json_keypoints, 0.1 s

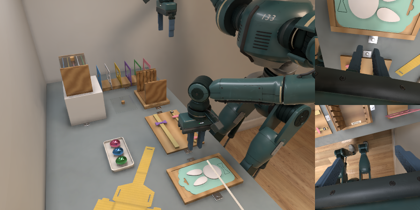R 389 -245 304, 0 0 -100, 0 -100 0, 110. L 484 232 58, 1 0 -100, 99 -10 1, 21. Base. Camera 803 723 575, -30 -79 -53, -93 36 -1
{"right": {"points": [388.7, -244.9, 424.5, 388.7, -179.9, 304.5, 388.6, -309.9, 304.5]}, "left": {"points": [483.5, 232.0, 178.2, 505.1, 229.4, 58.3, 463.8, 233.7, 58.0]}, "base": [0.0, 0.0, 0.000]}

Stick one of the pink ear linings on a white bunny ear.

{"right": {"points": [388.6, -244.9, 424.5, 388.6, -179.9, 304.5, 388.6, -309.9, 304.5]}, "left": {"points": [475.1, 216.6, 178.1, 495.7, 207.9, 58.4, 457.8, 224.8, 57.9]}}
